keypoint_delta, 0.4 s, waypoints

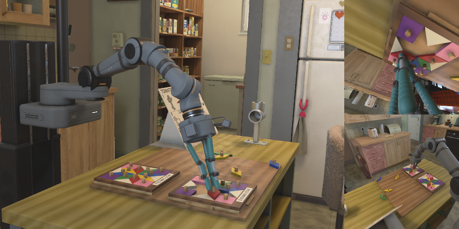R 128 379 1036, 29 90 -33, -57 44 69, 12. Base. Camera 1256, 0 17 99, 100 -3 0

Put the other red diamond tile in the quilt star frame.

R499508498492505508507494491 B500500500
